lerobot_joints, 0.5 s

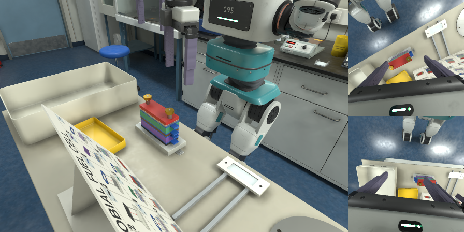R joints 133 24 -104 87 -52 97 -120, 427 -103 339, 0 0 -100, 0 100 0, 128. L joints 114 26 -95 80 110 -99 37, 502 134 260, 0 0 -100, 29 96 0, 128. Torso joints 329. Base. Camera 876 580 499, -52 -64 -56, -78 62 1
{"right_j1.pos": 132.8, "right_j2.pos": 24.3, "right_j3.pos": -104.2, "right_j4.pos": 86.8, "right_j5.pos": -51.8, "right_j6.pos": 97.2, "right_j7.pos": -120.0, "right_grip.pos": 100, "left_j1.pos": 113.5, "left_j2.pos": 26.4, "left_j3.pos": -95.5, "left_j4.pos": 79.5, "left_j5.pos": 109.9, "left_j6.pos": -98.9, "left_j7.pos": 36.6, "left_grip.pos": 100, "t1.pos": 329.0, "forward.pos": 0.0, "left.pos": 0.0, "turn_left.pos": 0.0}

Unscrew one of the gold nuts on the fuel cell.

{"right_j1.pos": 132.9, "right_j2.pos": 24.1, "right_j3.pos": -104.1, "right_j4.pos": 86.6, "right_j5.pos": -51.8, "right_j6.pos": 97.3, "right_j7.pos": -119.9, "right_grip.pos": 100, "left_j1.pos": 113.6, "left_j2.pos": 26.8, "left_j3.pos": -95.5, "left_j4.pos": 80.2, "left_j5.pos": 109.8, "left_j6.pos": -98.9, "left_j7.pos": 37.3, "left_grip.pos": 100, "t1.pos": 329.0, "forward.pos": 62.8, "left.pos": 7.3, "turn_left.pos": 13.7}
